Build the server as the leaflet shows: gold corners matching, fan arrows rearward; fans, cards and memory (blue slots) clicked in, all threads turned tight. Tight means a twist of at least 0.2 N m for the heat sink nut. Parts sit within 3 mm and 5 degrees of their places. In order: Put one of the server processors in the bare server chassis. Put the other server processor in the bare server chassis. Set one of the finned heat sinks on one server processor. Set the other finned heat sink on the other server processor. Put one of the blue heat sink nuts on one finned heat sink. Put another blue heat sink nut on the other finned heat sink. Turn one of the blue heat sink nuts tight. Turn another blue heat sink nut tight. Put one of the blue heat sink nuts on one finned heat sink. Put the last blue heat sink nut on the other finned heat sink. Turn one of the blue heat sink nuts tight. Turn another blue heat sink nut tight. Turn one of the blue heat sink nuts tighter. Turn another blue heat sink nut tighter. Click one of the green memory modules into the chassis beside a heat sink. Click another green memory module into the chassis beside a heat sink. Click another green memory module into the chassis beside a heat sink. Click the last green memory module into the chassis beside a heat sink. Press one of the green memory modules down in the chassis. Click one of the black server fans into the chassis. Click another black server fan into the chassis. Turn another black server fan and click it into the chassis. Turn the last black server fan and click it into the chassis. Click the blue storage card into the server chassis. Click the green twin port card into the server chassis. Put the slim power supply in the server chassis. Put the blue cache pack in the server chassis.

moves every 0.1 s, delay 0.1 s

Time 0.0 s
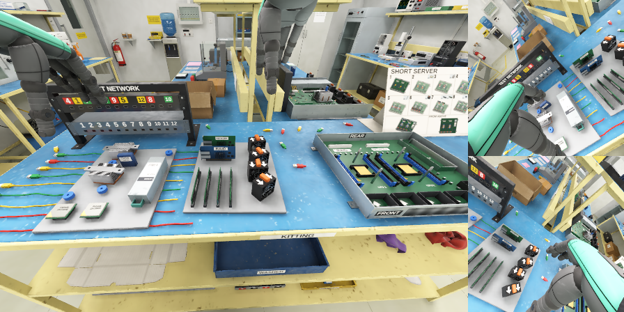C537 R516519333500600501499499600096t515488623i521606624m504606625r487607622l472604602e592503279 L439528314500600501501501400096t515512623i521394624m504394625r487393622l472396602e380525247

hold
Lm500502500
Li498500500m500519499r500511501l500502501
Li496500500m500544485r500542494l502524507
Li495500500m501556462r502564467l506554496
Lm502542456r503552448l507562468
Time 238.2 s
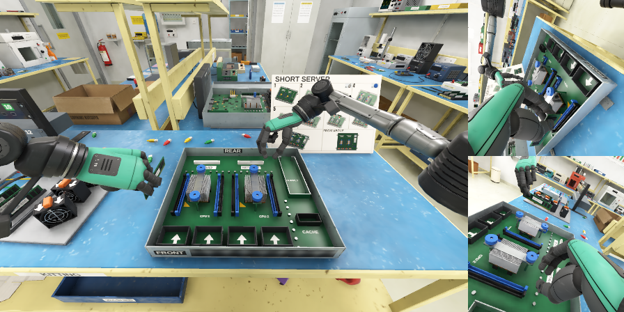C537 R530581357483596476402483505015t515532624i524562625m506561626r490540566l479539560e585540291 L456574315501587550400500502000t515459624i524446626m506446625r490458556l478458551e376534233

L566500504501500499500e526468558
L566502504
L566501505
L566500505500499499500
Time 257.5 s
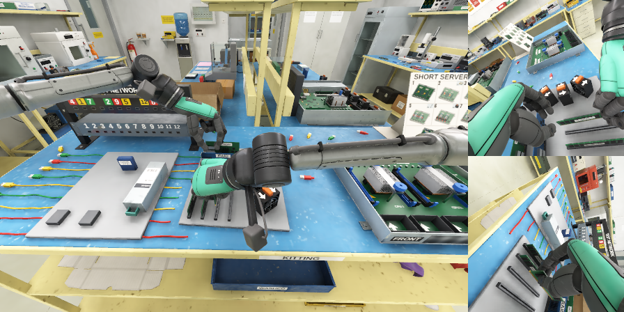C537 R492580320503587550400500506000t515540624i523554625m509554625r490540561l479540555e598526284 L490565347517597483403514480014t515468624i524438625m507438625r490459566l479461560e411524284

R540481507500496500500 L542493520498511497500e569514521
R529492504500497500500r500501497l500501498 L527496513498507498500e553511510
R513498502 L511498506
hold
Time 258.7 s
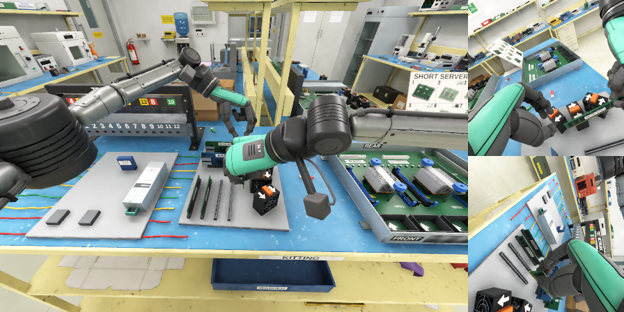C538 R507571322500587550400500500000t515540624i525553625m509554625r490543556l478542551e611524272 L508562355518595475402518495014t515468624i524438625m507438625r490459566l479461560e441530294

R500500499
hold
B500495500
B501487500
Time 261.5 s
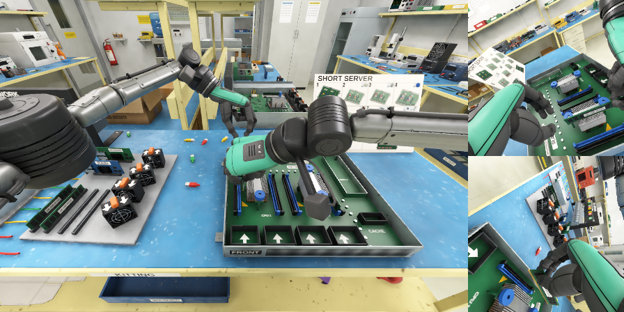C537 R507571322500587550400500500000t517540624i525554626m506553625r490543556l478542551e611524272 L508562355519595475402518495014t515468624i524438625m507438625r490459566l479461560e441530294

hold
hold
R498511500499499500500t499525489 L497513500
R496524500498499501500 L496526501
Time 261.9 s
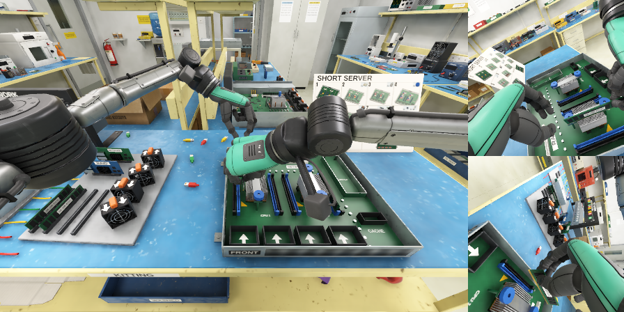C537 R507571322500587550400500500000t517540624i525554626m506553625r490543556l478542551e611524272 L508562355519595475402518495014t515468624i524438625m507438625r490459566l479461560e440530294

R495533501497499502500 L495536501
R495532501497499502500 L494536501
R496526500498498501500 L495530500
R497519499 L497520500
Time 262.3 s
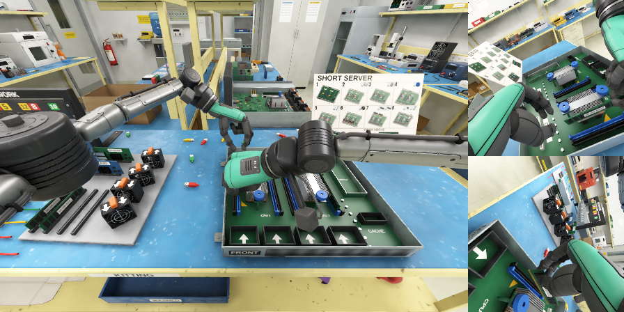C538 R505583322498589546400498499000t516540624i525554626m506553625r490543556l478542551e610529274 L506575355519595475402518495014t515468624i524438625m507438625r490459566l479461560e438537294

R499509499 L499510500
R500503499500500501500
Rt498525488
hold
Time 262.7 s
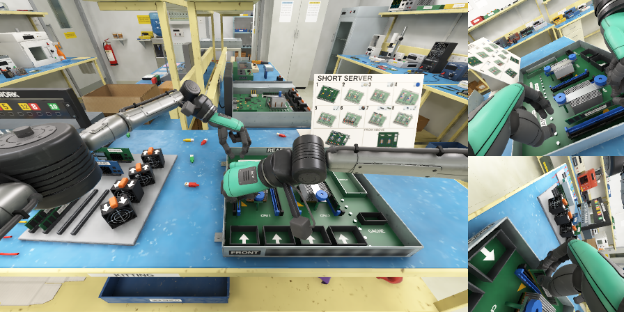C538 R505588322497589546400498498000t516540624i525554626m506553625r490543556l478542551e609532275 L505581356519595475402519495014t515468624i524438625m507438625r490459566l479461560e438540294

hold
hold
R499499500
hold
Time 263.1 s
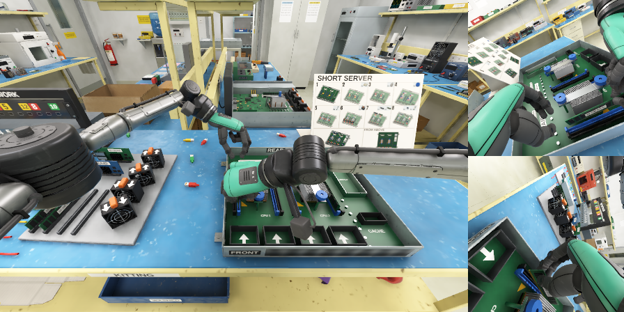C538 R505588322496589546400497498000t516540624i525554626m506553625r490543556l478542551e609532275 L505581356519595475402518495014t515468624i524438625m507438625r490459566l479461560e438540294

R499499499
hold
Rt497525489
hold
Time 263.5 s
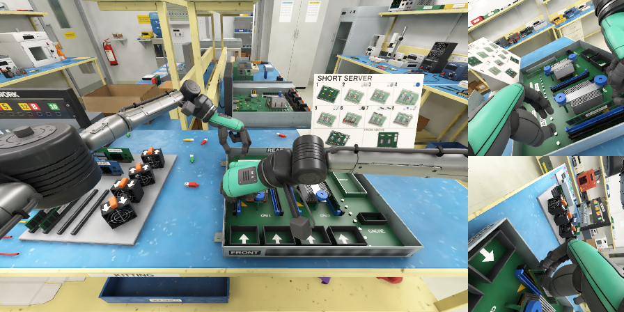C538 R504588322497589546400497498000t516540624i525554626m506553625r490543556l478542551e609532275 L505581356519595475402518495014t515468624i524438625m507438625r490459566l479461560e438540294

R501500500501499501500
R501501500504498502500
R503502499507498504500e508503492
R503503498509497506500
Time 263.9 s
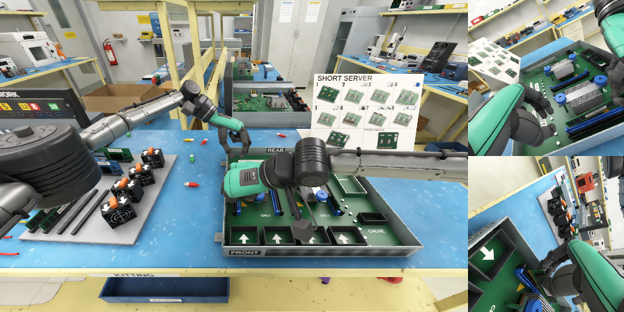C538 R505588322494587549400495496000t516540624i525553626m507553625r490543556l478542551e610532275 L505581356519595475402519495014t515468624i524438625m507438625r490459566l479461560e438540294

R503502499509497506500 L500502496
R503502499508497505500 L501505491e487499498
R502501499506498503500 L502510485499500500500
L502513482
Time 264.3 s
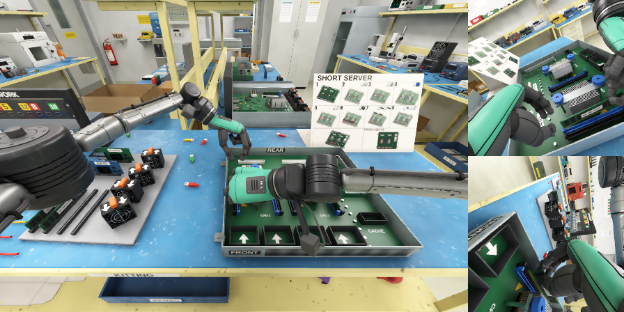C538 R506589322485580558401489491000t516540624i525553626m507553625r490543556l478542551e614535270 L505582354519595475402518495014t515468624i524438625m507438625r490459566l479461560e436540294

L501514482499500501500
L500512487
L500508492
hold
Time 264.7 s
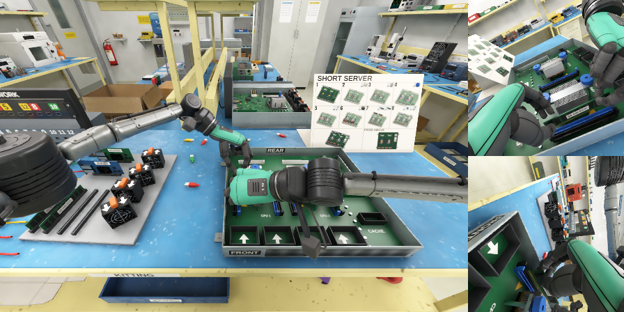C537 R506589322485579559401488490000t516540624i525553626m507553625r490543556l478542551e615536269 L506588347518595474402517495014t515468624i524438625m507438625r490459566l479461560e429542292

hold
hold
Lt500495500i500505500m500505500
hold
Lt500495500i500505500m500505500
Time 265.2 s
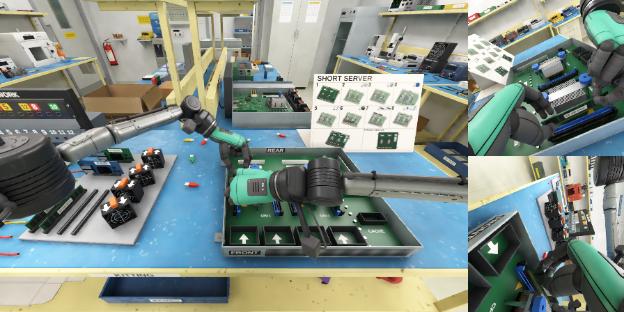C537 R506589322485579559401488490000t516540624i525553626m507553625r490543556l478542551e615536270 L506588347518595474402517495010t515466624i524441626m507440625r490459566l479461560e428542292

Lt500495500i500506500m500505500
Lt500495500i500505500m500505500
Lt500497500i500506500m500506500
Lt501491497i499504498m499504498r500500499l500500499
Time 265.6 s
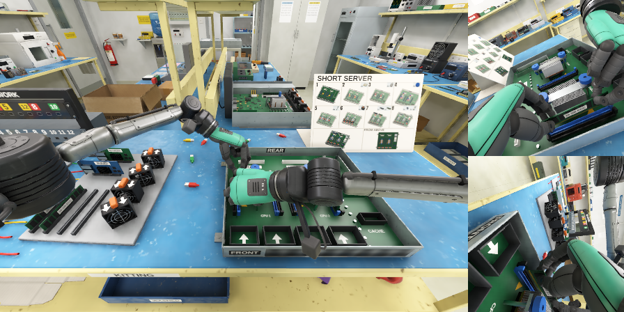C537 R506589322485579559401488490000t516540624i525553626m507553625r490543556l478542551e615536270 L506588347518595474402517495002t515462625i524446626m507446626r490459566l479461560e428542292

Lt502481492i497508496m499507495r500500497l500500497
L500500499t503473487i496511494m498510493l501500497
Lt503475488r500500497
Lt503475489i497513494m499512494r500500497l501499497
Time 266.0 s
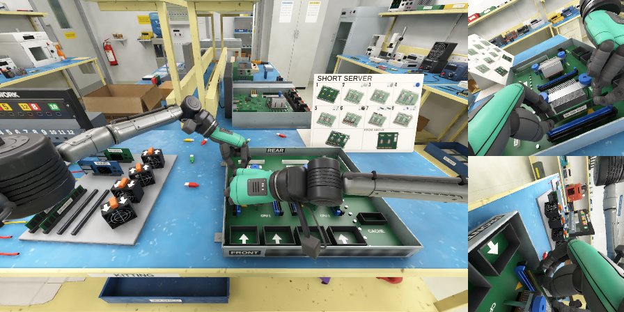C537 R506589322485579559401488490000t515540624i525553626m507553625r490543556l478542551e615536270 L506588347518595474402517495000t514460624i523446625m506446625r490460563l479461557e428542292

Rt497525489i496486494m499489495
Lr500500497
Lr500500497l500500498
hold
